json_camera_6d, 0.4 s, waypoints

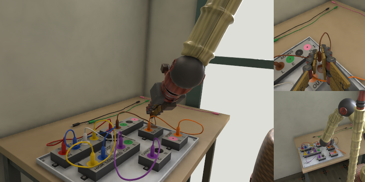R 56 70 728, -24 42 87, 96 -1 27, 10. Camera 316, 6 -97 -22
{"arm": {"position": [0.056, 0.070, 0.728], "rotation": [-0.126, -0.907, 0.402, 0.962, -0.013, 0.272], "gripper": 0.010}}

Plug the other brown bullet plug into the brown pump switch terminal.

{"arm": {"position": [0.061, 0.082, 0.728], "rotation": [-0.126, -0.907, 0.401, 0.962, -0.013, 0.272], "gripper": 0.006}}
